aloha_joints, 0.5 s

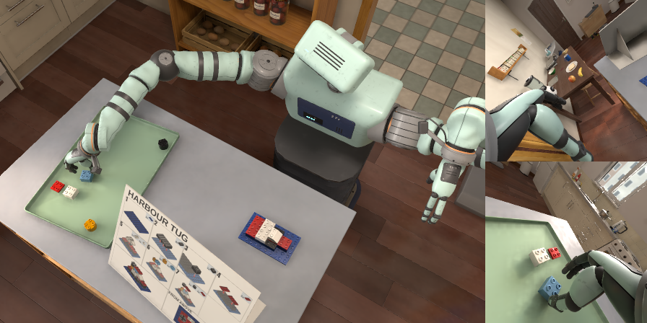R joints 103 80 -97 62 98 -82 98, 636 -567 56, -1 0 -100, 44 -90 -1, 42, tips 13 12 104, 18 66 105, 3 67 105. L joints 151 106 -76 119 159 -141 114, 370 329 336, 0 0 -100, -97 -26 0, 81, tips 13 10 103, 18 -89 104, 3 -90 105. Torso joints 145. Base. Camera 945 186 1199, -44 -26 -86, -51 86 0
[2.630, 1.842, -1.333, 2.074, 2.780, -2.468, 1.986, 1.00, 0.013, 0.010, 0.103, 0.018, -0.089, 0.104, 0.003, -0.090, 0.105, 1.796, 1.391, -1.687, 1.085, 1.705, -1.431, 1.712, 0.52, 0.013, 0.012, 0.104, 0.018, 0.066, 0.105, 0.003, 0.067, 0.105, 0.145, 0.000, 0.000, 0.000]

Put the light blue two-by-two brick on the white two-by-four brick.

[2.630, 1.842, -1.333, 2.074, 2.779, -2.468, 1.986, 1.00, 0.013, 0.010, 0.103, 0.018, -0.089, 0.104, 0.003, -0.090, 0.105, 1.788, 1.392, -1.688, 1.094, 1.693, -1.420, 1.723, 0.52, 0.013, 0.012, 0.104, 0.018, 0.066, 0.105, 0.003, 0.066, 0.105, 0.145, 0.000, 0.000, 0.000]
